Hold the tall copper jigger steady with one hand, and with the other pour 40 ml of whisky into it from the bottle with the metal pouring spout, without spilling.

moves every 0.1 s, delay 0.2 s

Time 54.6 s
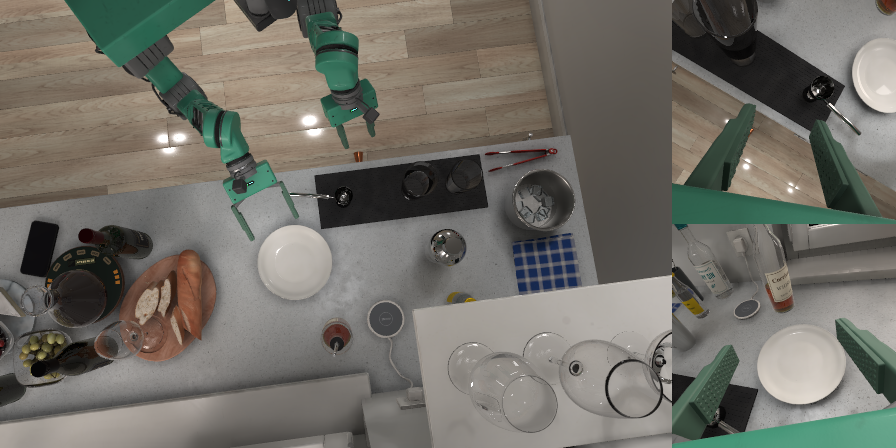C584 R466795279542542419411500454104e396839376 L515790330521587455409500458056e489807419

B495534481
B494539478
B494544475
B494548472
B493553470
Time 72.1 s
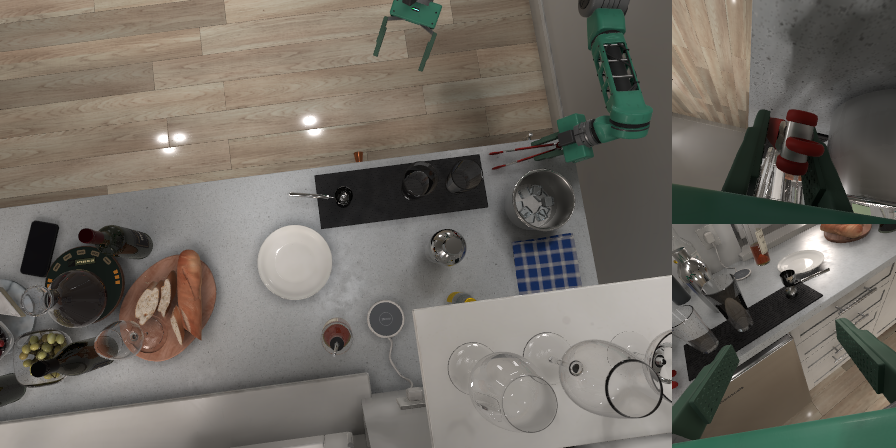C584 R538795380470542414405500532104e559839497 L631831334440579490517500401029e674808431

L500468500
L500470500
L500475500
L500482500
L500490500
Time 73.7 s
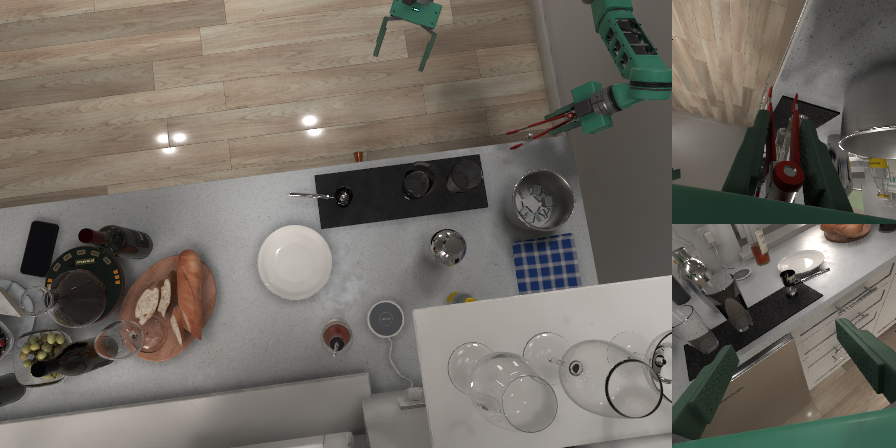C584 R538795380470542414405500532104e559839497 L633813348441579485524499403029e674807441

L515524546503486496500
L516538537504484495500
L516548529506483494500
L517551526506482493500
L517552525506482493500
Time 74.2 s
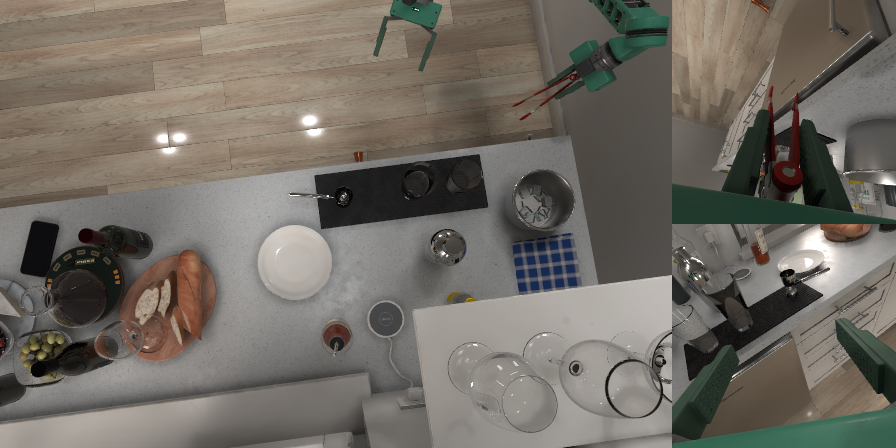C584 R538795380470542414405500532104e559839497 L640821372449582475545500411029e676820467

L517552525505483493500
L517552524505483493500
L517551524506482494500
L516552525506482495500
L516552525507482496500
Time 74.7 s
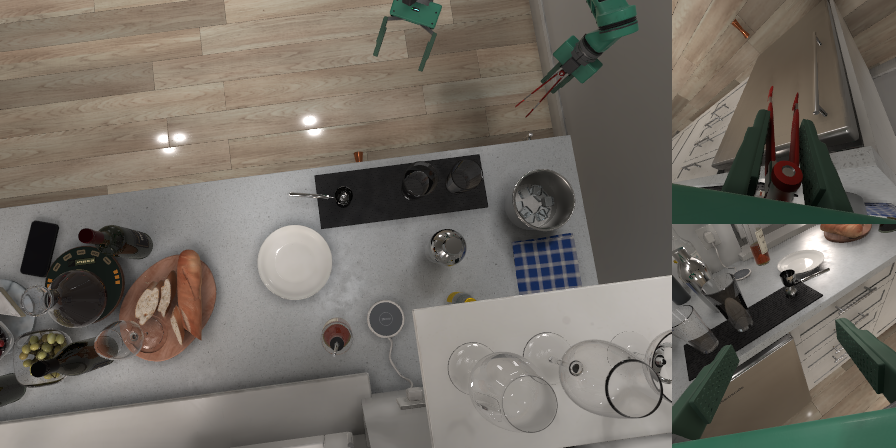C584 R538795380470542414405500532104e559839497 L649847385469590470571501429029e676832488

L515554525507482497500
L514553524507482497500
L513554525508482498500
L513552525508482498500
L513553525507482498500
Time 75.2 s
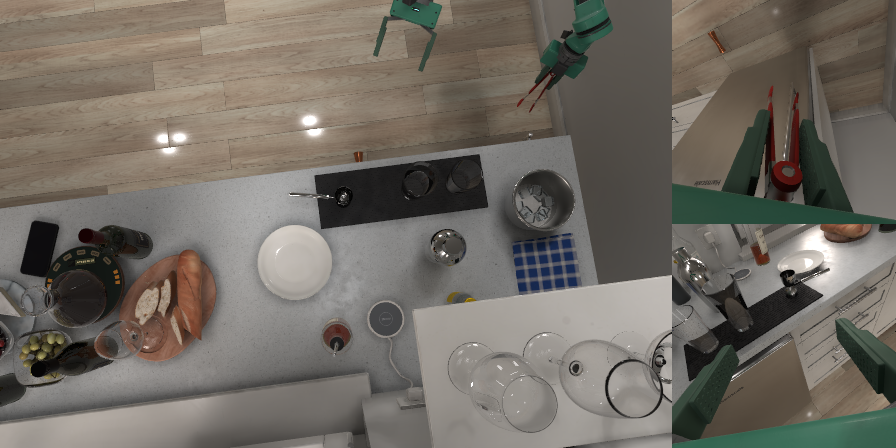C584 R538795380470542414405500532104e560839497 L657874397485595473590502456029e678836506

L513553525507482498500
L513553525507482498500
L513552525507482498500
L513552525507482498500
L513553526507483498500
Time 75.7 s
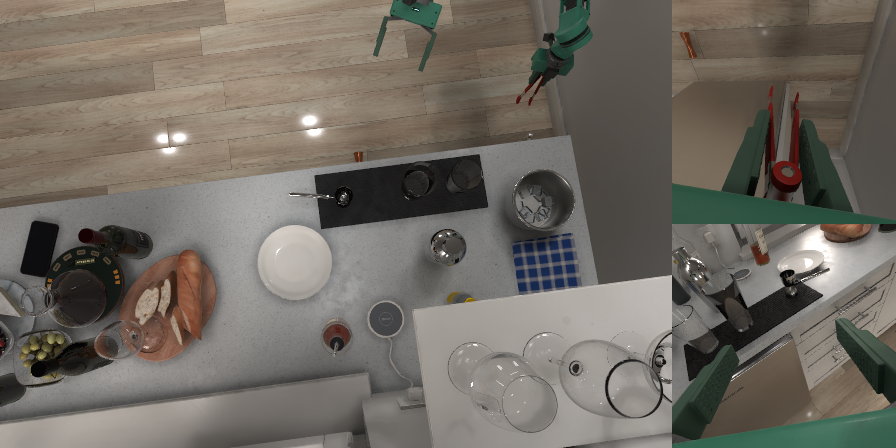C584 R538795380470542414405500532104e560839497 L664902410495598483599503487029e680837515

L512553526505485499500
L510551525503487499500
L510552526501489499500
L509551526500491499500
L509551526499492500500
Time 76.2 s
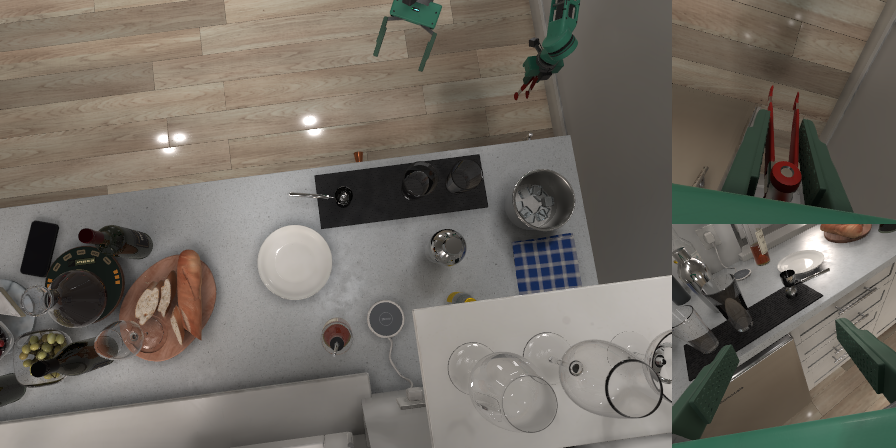C584 R538795380470542414405500532104e560839497 L670932425501600493598500517029e680840519

L508551525499492500500
L509551525499492500500
L509551525499492500500
L509551526500492500500
L508551526500492500500
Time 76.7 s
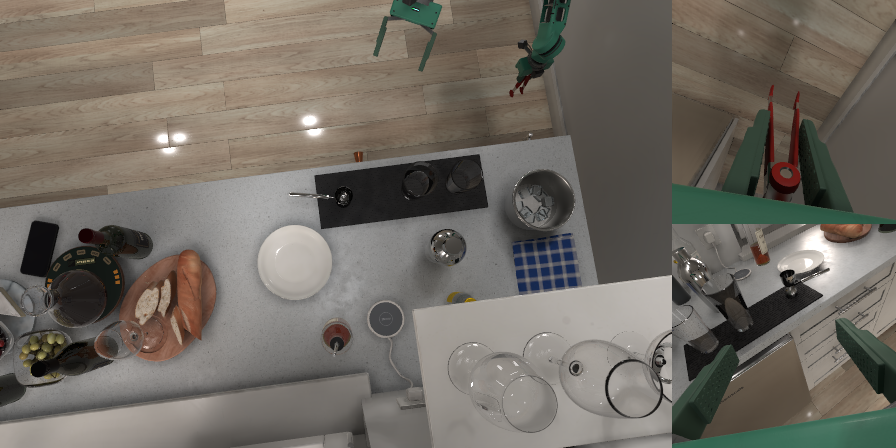C584 R538795380470542414405500532104e560839497 L674956436503600493595500530029e679843521

L507546523499493500500
L507541521499494499500
L506534517499495499500
L505527513500496500500
L504520510500496500500
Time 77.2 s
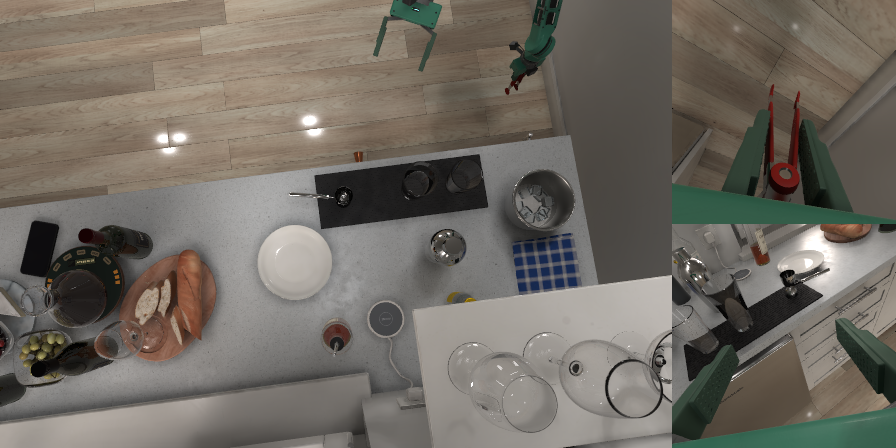C584 R538795380470542414405500532104e560839497 L678983450504600492590500544029e677849517

L503514507500497500500
L502508505
hold
hold
hold
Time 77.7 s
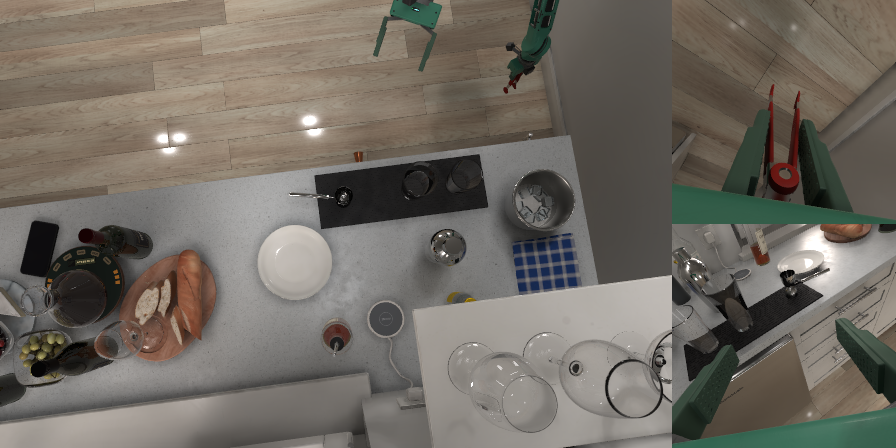C584 R538795380470542414405500532104e560839497 L680991454504600493588500548029e676851514

B501499499
B504495497
L499500500 B509489494
B515483491
B521478488
B526472484
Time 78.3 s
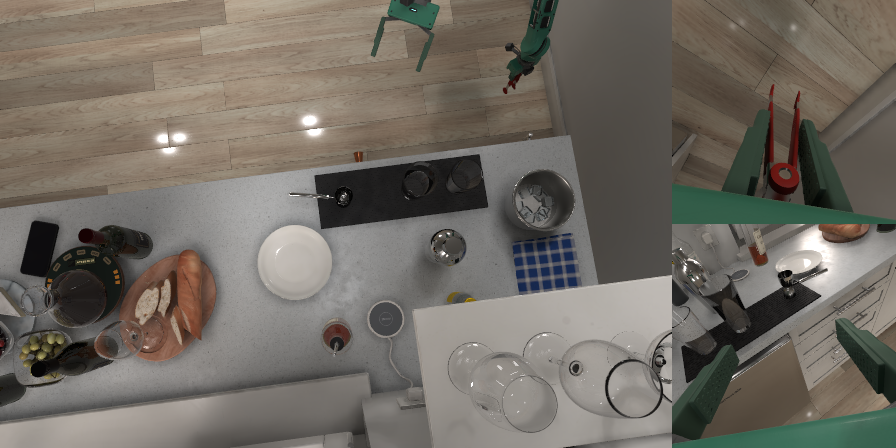C584 R536795380470542414406500533104e557839496 L678991453504600493588500547029e674851513

B530466481
B534461478
B537458477
B540454474
B543450472
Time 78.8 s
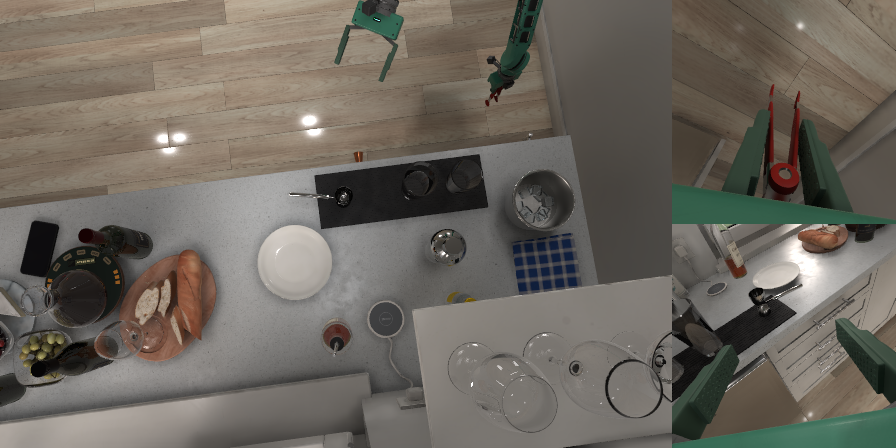C584 R507795373464542417408500540104e535839487 L654991436503600492591500541029e652851494

B545448471
B547446470
B548444469
B549443468
B549444469
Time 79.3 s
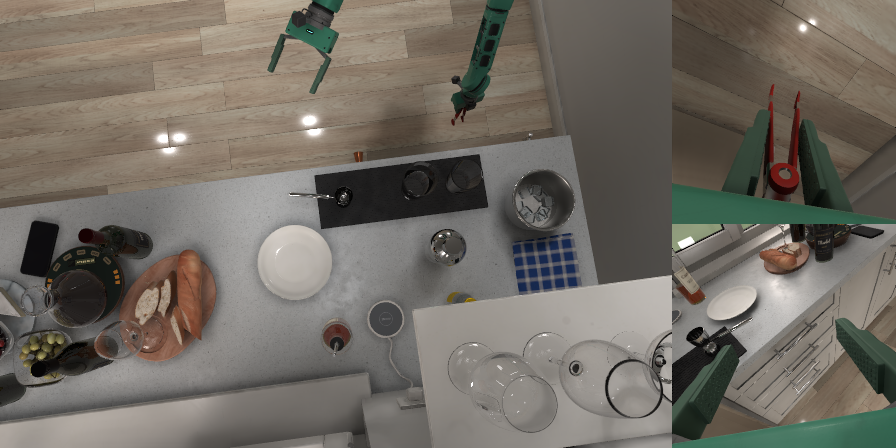C584 R469795367456542420412500548104e510839479 L621991416503600492595500532029e627851477

B548444469
B547445470
B545448471
B543451473
B540455474
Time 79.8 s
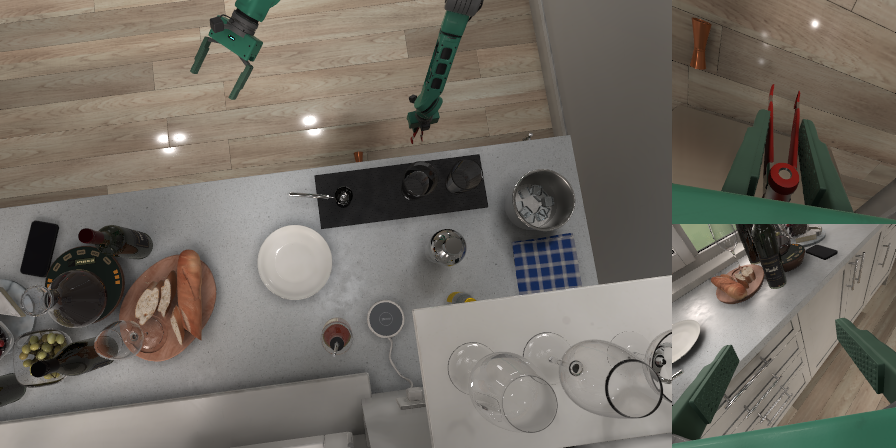C584 R421795365448542426418500557104e474839472 L578991397502600492598500521029e591851457

B536458476
B532463479
B528468482
B524474485
B519479488
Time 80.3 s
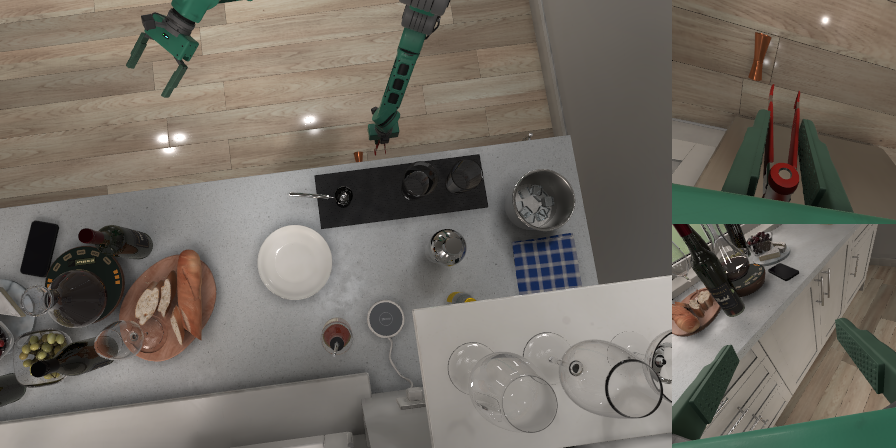C584 R380795368441542431424500565104e442839469 L539991385501600492599500512029e557851442

B514485491
B509490495
hold
hold
hold
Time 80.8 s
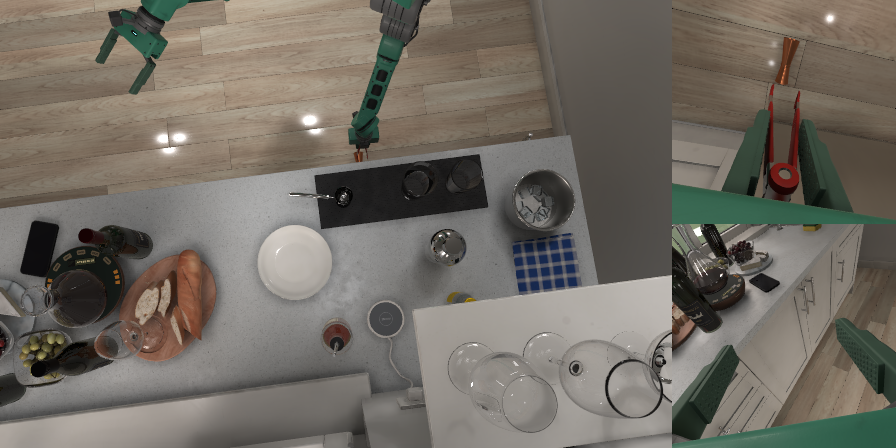C584 R366795370438542433426500568104e433839469 L526991381501600492600500509029e547851438

hold
hold
hold
hold
hold
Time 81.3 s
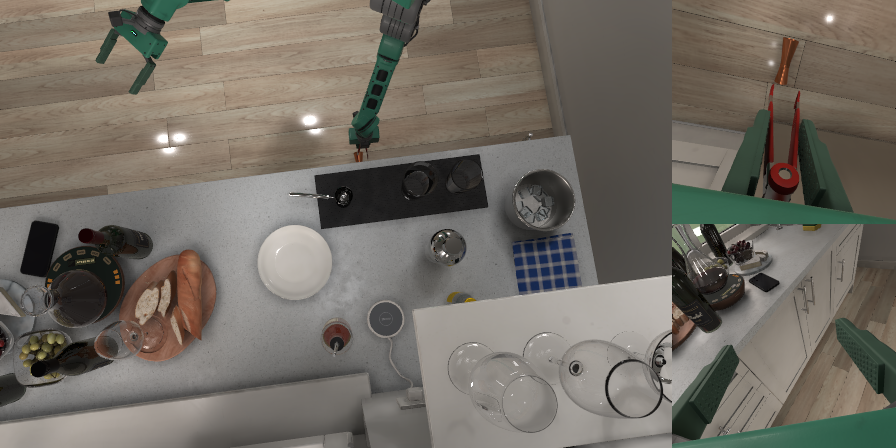C584 R367795370438542433426500568104e433839469 L526991381501600492600500509029e547851438

hold
R500504500e500504500 L500503500e500504500
R500510500e500510500 L500509500e500510500
R500517500e500517500 L500517500e500517501
R500522500e500521500 L500522500e500522500
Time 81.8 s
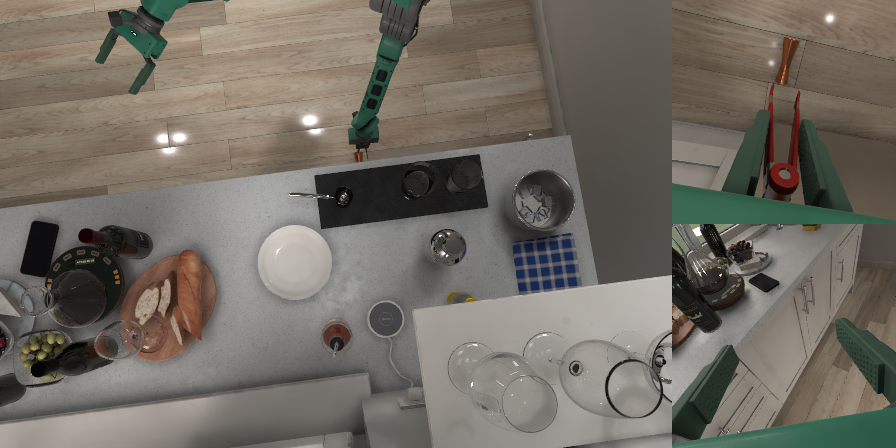C584 R367795370438542433426500568104e433839469 L526991381501600492600500509029e547852438

R500527500e501525502 L500527500e499525497
R500528500e501526503 L500528500e499525497
R500527500e501525502 L500526500e499525498
R500524500e500524500 L500523500e500524501
R500524500e500524500 L500523499e500524500
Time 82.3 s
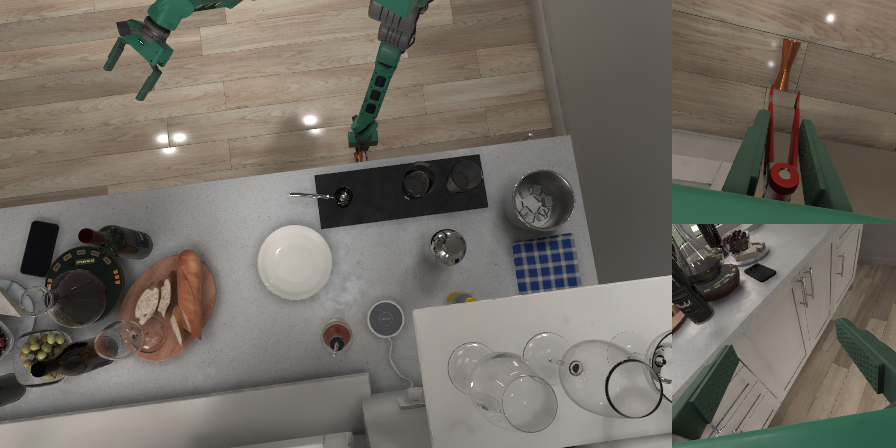C584 R367807370438542433426500568104e434850470 L526999381501600492600500509029e546863437

R500522500e500523499 L500523499e500523501
R500524500e500524500 L500524500e500524500
R500523500e500524499 L500522500e501523501
R500523500e500524499 L500522500e501523501
R500523500e500523499 L500522500e500523501
